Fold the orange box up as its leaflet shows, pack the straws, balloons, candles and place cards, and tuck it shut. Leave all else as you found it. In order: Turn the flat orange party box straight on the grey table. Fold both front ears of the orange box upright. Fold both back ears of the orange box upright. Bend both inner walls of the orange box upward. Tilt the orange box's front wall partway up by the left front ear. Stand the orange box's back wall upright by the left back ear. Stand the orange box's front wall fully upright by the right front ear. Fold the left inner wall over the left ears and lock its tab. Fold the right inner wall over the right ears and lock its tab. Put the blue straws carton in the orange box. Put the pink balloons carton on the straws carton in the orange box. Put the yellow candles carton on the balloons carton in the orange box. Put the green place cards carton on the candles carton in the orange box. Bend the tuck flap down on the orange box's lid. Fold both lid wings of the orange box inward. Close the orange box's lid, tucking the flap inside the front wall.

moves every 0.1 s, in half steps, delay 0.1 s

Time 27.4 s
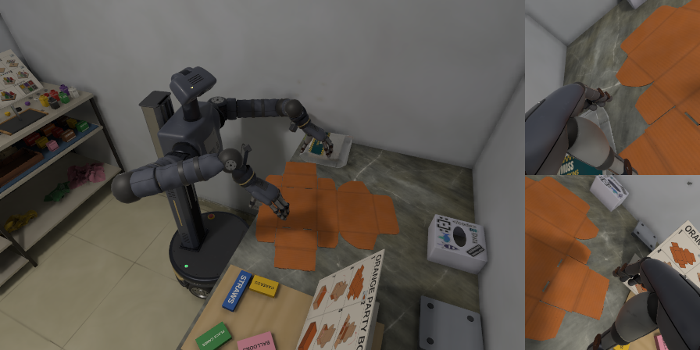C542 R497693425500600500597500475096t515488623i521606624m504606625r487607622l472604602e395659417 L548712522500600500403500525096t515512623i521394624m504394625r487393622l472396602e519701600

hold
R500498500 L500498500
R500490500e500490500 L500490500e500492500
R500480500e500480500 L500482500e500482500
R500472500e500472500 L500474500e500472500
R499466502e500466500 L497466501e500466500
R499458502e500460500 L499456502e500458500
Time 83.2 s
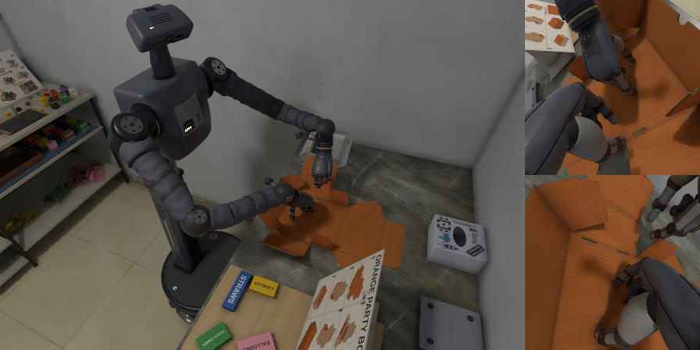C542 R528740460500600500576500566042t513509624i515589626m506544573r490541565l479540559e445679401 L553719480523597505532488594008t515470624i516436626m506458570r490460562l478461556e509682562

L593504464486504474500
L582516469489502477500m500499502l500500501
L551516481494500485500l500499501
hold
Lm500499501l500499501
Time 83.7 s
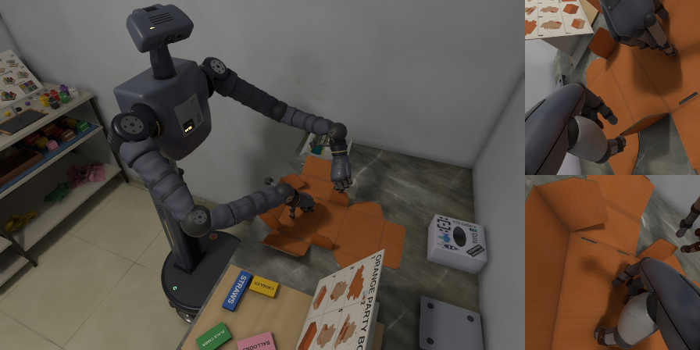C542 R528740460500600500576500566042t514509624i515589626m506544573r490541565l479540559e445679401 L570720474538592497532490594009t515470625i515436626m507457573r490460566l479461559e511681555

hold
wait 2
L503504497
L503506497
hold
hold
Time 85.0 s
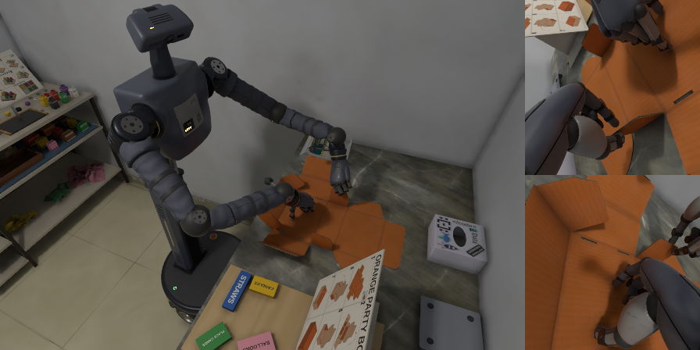C542 R528740460500600500576500566042t514509624i515589626m506544573r490541565l479540559e445679401 L570727474538592497532490594001t515465625i516442626m507456574r490460566l479461559e509683554

Lt500495500i501506500
Lt500494499
L504502499t501488496i502513495m500500499r500500499l500500499
Lt503476489i504524488m500500497r500500497l501500497
L502502501498500499500t505466482i507532481
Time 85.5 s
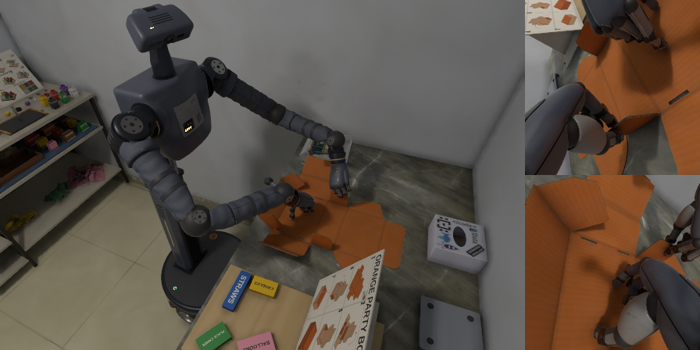C542 R528740460500600500576500566042t514509624i515589626m506544573r490541565l479540559e445679401 L570729474538592497532490594000t515462625i517449625m507456574r490460565l478461559e509684554

L487494502496500492500i507530482m500500497r500500497
L470486507494500485500t505466482i507532481m500500497r500500497l501500498
L460486512494500481500t505467483m500500497l501500498
L456490517493500483500i507533481m500500497r500500497l500500498
L456494519m500500497r500500497l500500498
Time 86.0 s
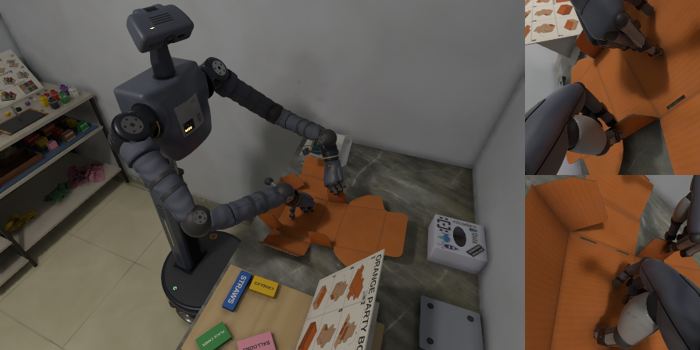C542 R528740461500600500575500566044t515507624i516590625m506544573r490541565l479540559e445679401 L564726476549587493531491595000t515460624i517448625m507456569r490460561l479461555e503688565

L456498517
L457504515503500505500m500500497r500499498l500499498
L457512515503502510500
L456522517504502512500
R495526490 L458532517506500513500t506469484i507535480m500499498r499499499l500499499
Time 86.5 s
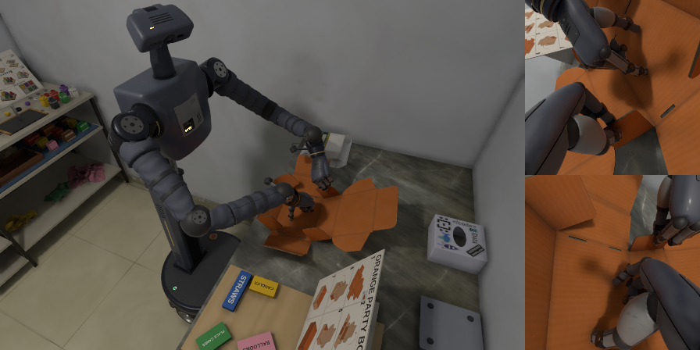C542 R527740461500600500575500566048t516504624i516591625m506544573r490541565l479540559e445679401 L553725481549587492531492595000t513458624i516447626m507456565r490459558l479460552e499689574

R497510490 L462544519508500513500
R497494490e496492486 L469552517508502515500
R500490494 L482546511t506469484r500499499l500499499
R505494497t500498500m500500502r500499501l500499501 L497536508506500506500
hold
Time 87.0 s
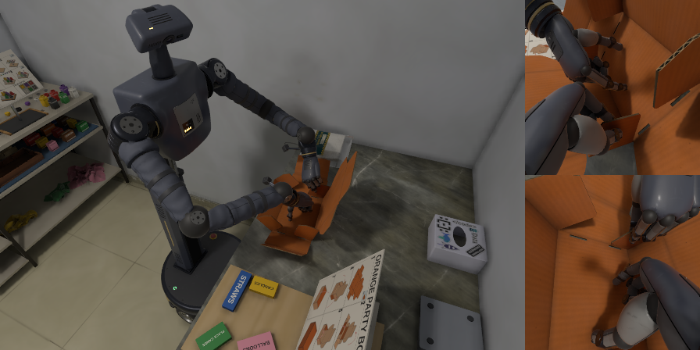C542 R526739460500600500576500565049t515504624i515591625m506544573r490541565l479540559e444678399 L544729483543590493532492594000t515458624i516447626m507455563r490458556l478458551e497690577

hold
hold
hold
R507504498
R511506499
hold
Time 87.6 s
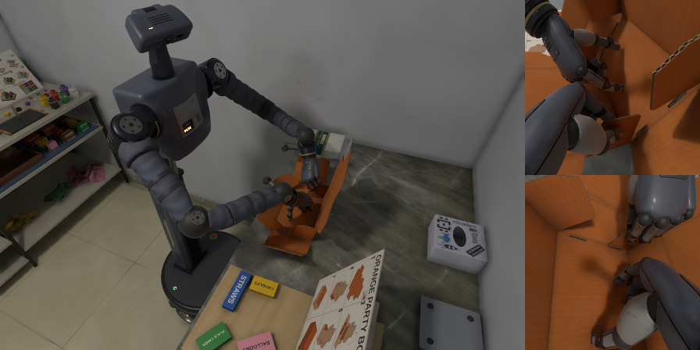C542 R526739460500600500576500565050t515502624i515591625m506544574r490540566l479539560e445678400 L544730484543590494532491594000t515458624i516447626m507455563r490458556l478458551e497690576

hold
hold
R505522497
R505540497 L507526504
R504532499 L504530506
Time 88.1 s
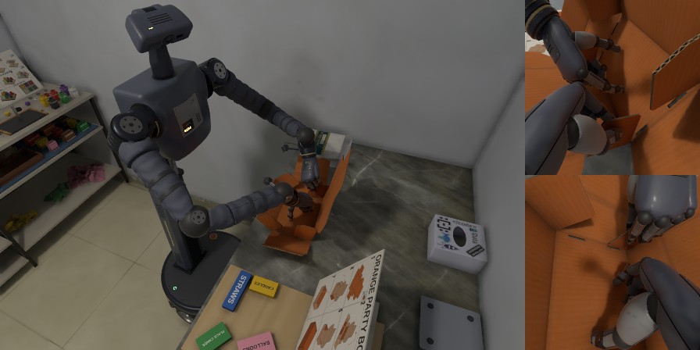C542 R527740460501600500576499565052t515500624i515591625m506544574r490540566l479539560e445679401 L544730484543590494532491594000t515458624i516447626m507455563r490458556l478458551e497690577

R501530496i500501500 L500536506
R502514494t500503501i500502500 L498540506
R502496494t500504501 L500538506
R503494497 L507530504
hold
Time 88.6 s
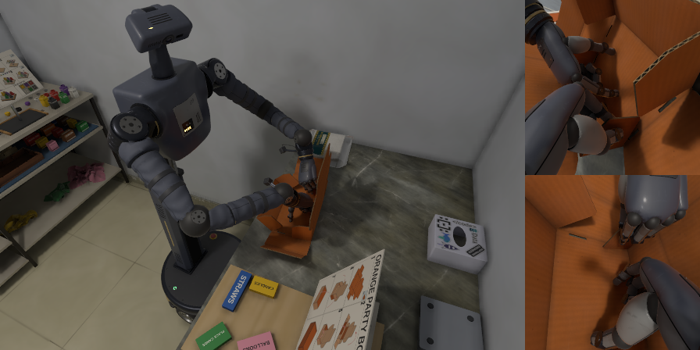C542 R527739460500600500576500565050t515502625i515592625m506544574r490540566l479539560e445678400 L542733484543590494532491594000t516459624i516447626m507455563r490458556l478458551e495691578

Rt500499500
hold
R506500500t500500499i500497500
R504484499500498500500t500509499i500489500
R503462499500496500500t500510500i500488500
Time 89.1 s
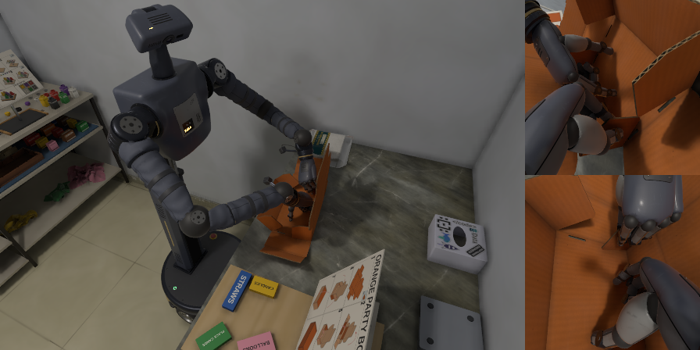C542 R527738460500600500576500565049t515503624i515590625m506544574r490540566l479539560e445678400 L542733484543590494532491594000t516459624i516447626m507455563r490458556l478458551e495691578

R500448500500494500500t500512500i500488500
R499446502t500511500i500488500
R498448499499494502500t500510500i500488500
R497448497499494502500t500509500i500488500
R491452490500494500500t500509500i500495500
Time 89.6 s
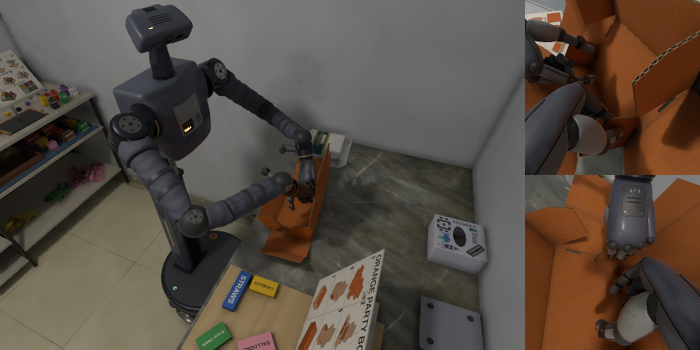C542 R525724460501600499572500569022t515520624i515571625m506544574r490540566l479539560e445672395 L542733484543590494532491594000t516459624i516447626m507455563r490458556l478458551e495691578

R480458483499494497500t500506500i500497500e486474468
R472470476497494497500t500506499i501491498m500500499l500501499
R468480470495494496500t500501500i500498500m500499500l500501500
R463490466494494494500t500505499i500495499
R462494464494496494500t501515496i502488496m500500498r500501498l501500498
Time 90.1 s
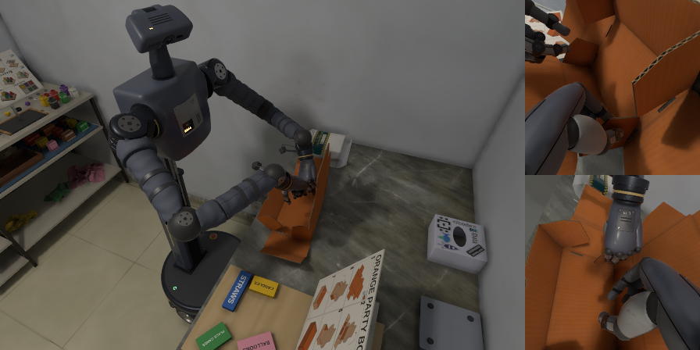C542 R517714454505600496568499573010t515528624i515562625m506543574r490540566l478539559e438667386 L542733484543590494532491594000t516459624i516447626m507455563r490458556l478458551e495691578

R462498464493496496500t500501500i500499500m500501500r499500500l501500500
R463500464493496496500i499505501
R462502464496494494500m500500501
R462500464496494494500r500500501
R469510468495496496500i500502501
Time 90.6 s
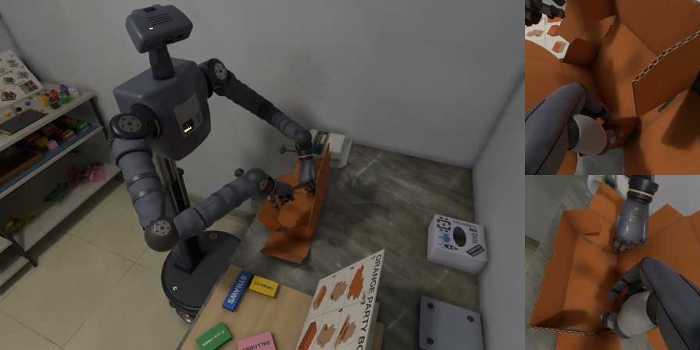C542 R505713444512599491565499576008t515530624i515563625m506544574r490540566l479539559e424665377 L542733484543590494532492594000t516459624i516447626m507455563r490458556l478458551e495691578

R475524473495498496500
R487522483
R500510494
hold
R506504500
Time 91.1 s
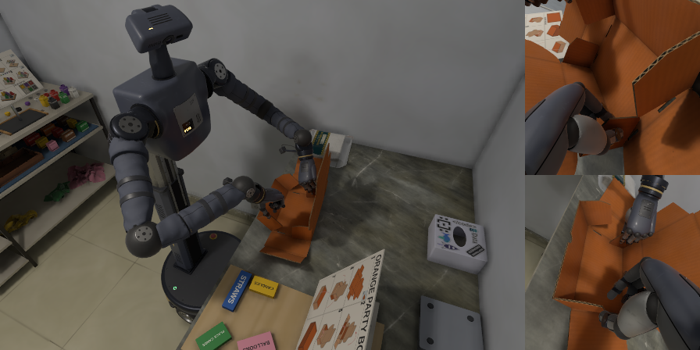C542 R500716440515598489564499577009t515530624i515564626m506544574r490540566l479539559e419665375 L542733484543590494532491594000t516459624i516447626m507455563r490458556l478458551e495691578

Rt500502501i500496500
R507516498t500504501i500494500
R507534498t500505500i501494500
R506542500t500506500i501493500
R506540500t500506500i501494500 L507526504
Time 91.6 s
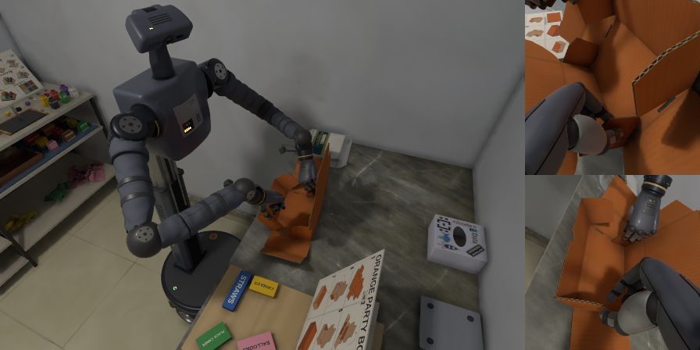C542 R500720440514598489564500577002t515533625i516558626m506544574r490540566l479539559e418668376 L542733484543590494532491594000t516459624i516447626m507455563r490458556l478458551e495691578

R505530497t500505500i501493500
Rt500506499
Ri500495498
Rt502517493i503483493m500500498r500501498l500500499
Rt504529486i505473486m500500497r500500497l500500497
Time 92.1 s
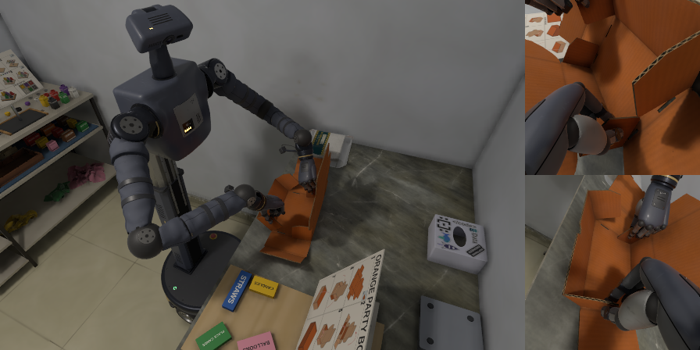C542 R500724440515598489564499577000t515537625i517551625m506544574r490540566l479539559e418669377 L542733484543590494532491594000t516459624i516447626m507455563r490458556l478458551e495691578

Rt505536481i506470482m500500497
R518506498501500503500i505472483m500500497r500500497
R534510494504500506500t505537482i506468481m500500497r500500497l501501498
R541514491506500508500t506536482m500500497l501501498
R542518487506500508500m500500497r500500497l501501498
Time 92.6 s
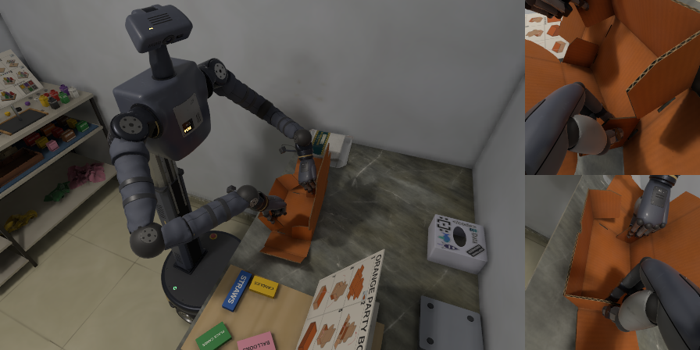C542 R503725439512599491564499577000t513540624i517550625m506544569r490540561l479540556e422669378 L542733485543590494532491594000t516459624i516447626m507455563r490458556l478458551e495691578

R541524486506500508500m500500497l500500498
R539526486506500508500t508535482m500500497r500501497l500500498
R537530485506500508500e527502513
R535532484506500508500m500501497r500501498l500501498
R528526486508502515500
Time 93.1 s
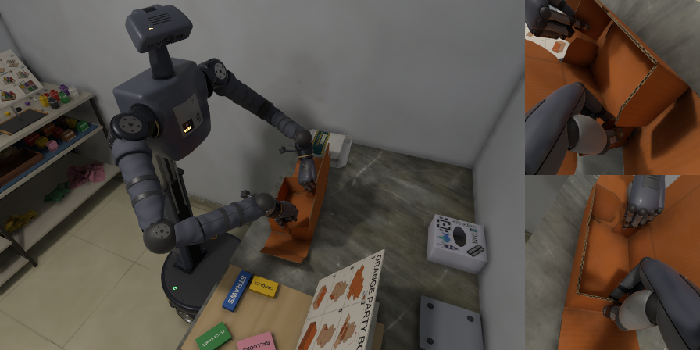C542 R512730437504600497564500577000t513540624i517550625m506544565r490541558l479541553e429670382 L542733485543590494532491594000t516459624i516447626m507455563r490458556l478458551e495691578

R518516491511504523500
R513512492512506527500t509535482i506469482r500501499
R511512491512506527500
R511514491511506529500
R511514491511506529500t510535482r499501499
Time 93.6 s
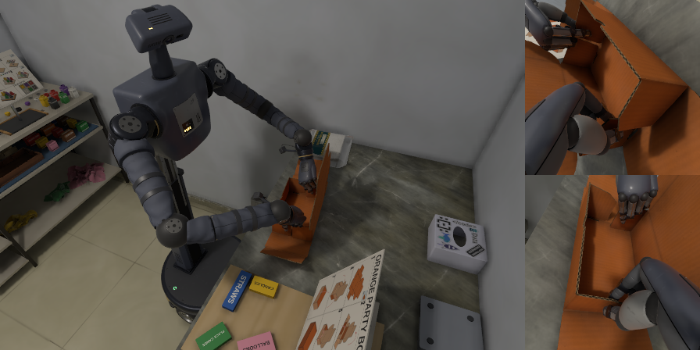C542 R514731436483598508566506574000t512540624i517550625m506545563r490542556l478541551e437670387 L542733485543590494532491594000t516459624i516447626m507455563r490458556l478458551e495691578

R510516491508506520500
R504518493504502512500
Rt507534483i506467481r500501500l500501500
hold
hold
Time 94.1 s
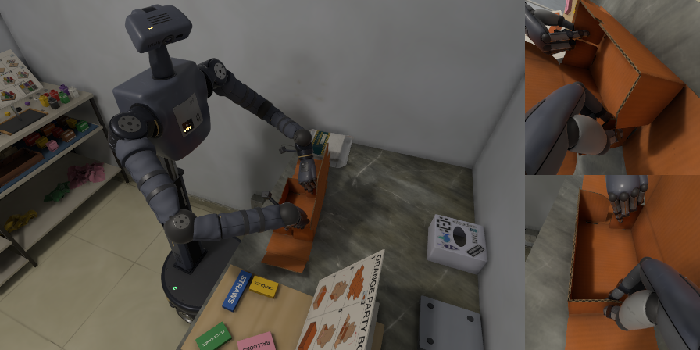C542 R514731436475596512567509573000t511540624i517549625m507545563r490543555l478542550e439670388 L542733485543590494532491594000t516459624i516447626m507455563r490458556l478458551e495691578

Lt502480491i504522490
Lt500497499i500504499
Lt500501500i500499500
Lt500502500i500498500
Lt500503500i499496500
Lt500505500i498488501m500501503r500501501l500501501
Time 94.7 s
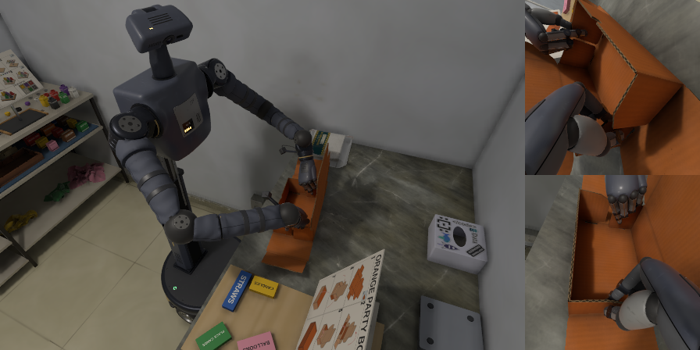C542 R514731436475596512568509573000t511540624i517549625m506545563r490543555l478542550e439670388 L542734485542590495532491594000t515463624i516447626m507455561r490458556l478458551e495691578

Rt509535483 Lt500512500i498479500m500501508r500503503
Lt500512500i498482500m500503510r500501506l501502505
Lt500506500i499491499m499500512r500501505l501501504
Li500502499m499500511l501501506
Lt500498500m500500504r500500502
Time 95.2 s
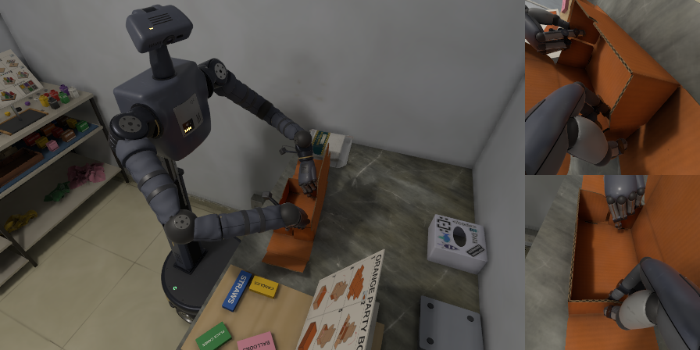C542 R515731436475596512568509573000t511540624i517549625m507545563r490543555l478542550e439670388 L542735485542591495532490594017t515475624i514429627m506457571r490460561l478460555e495691578

Lm500500502r500500503l500501504
Lr500500504l500500502
Lr500500504l500500501
L505496497r500500504
L504472495
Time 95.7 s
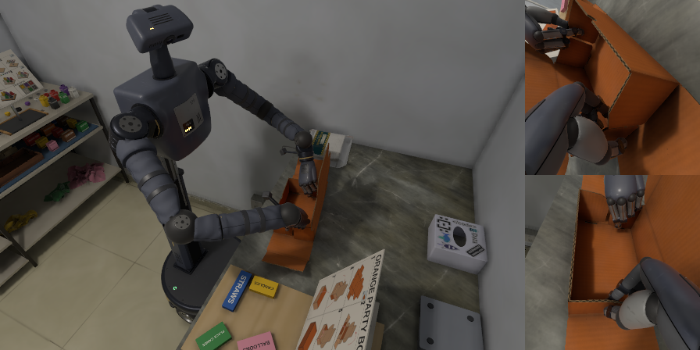C542 R515731436475596512568509573000t511540624i517549625m507545563r490543555l478542550e439670388 L542736485542591495532490594013t515473625i515433626m506457574r490460566l478461559e495691578

L502450494r500499500
L501442496499500502500r500500499
L501438503502498507500
L501432517506496515500
L499426534509492524500r500500499
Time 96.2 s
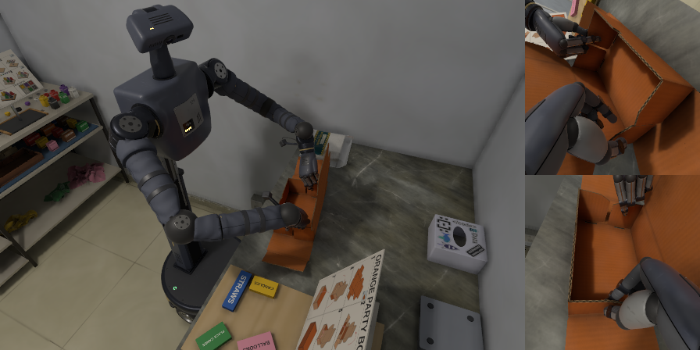C542 R515731436475596512568509573000t511540624i517549625m507545563r490543555l478542550e439670388 L542721486539592496531491595013t515473625i515433626m506457574r490460567l478461559e500686579

L500428551511490531500
L505442567510492533500
L515466585507496528500
L524488599506498521500
L529506603503500516500
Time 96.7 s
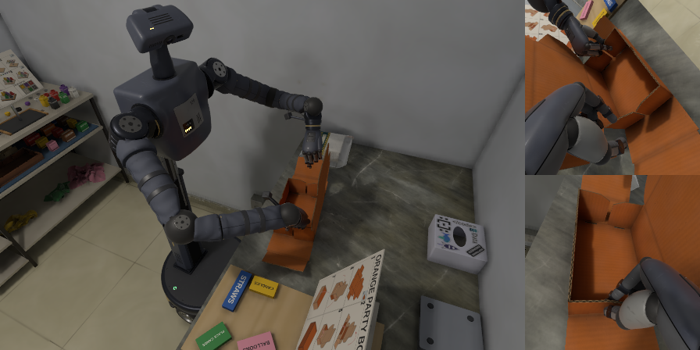C542 R515731436475596512568509573000t511540624i518549625m507545563r490543555l478542550e439670388 L541706505515599505528491596013t515473625i515433626m506457574r490460566l478461559e502676588

L533518602500502513500
Rt510535482 L533520602501502511500
L533520602501502511500
L533520602501502511500
L528518586501502509500
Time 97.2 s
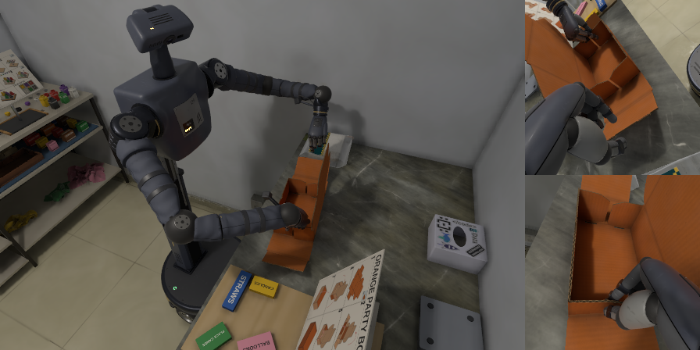C542 R515731436475596512568509573000t511540624i518549625m506545563r490543555l478542550e439670388 L548709533504600505530494595013t515473625i515433626m506457574r490460566l478461559e496669601

L517510544501502504500
L508504509
hold
hold
hold
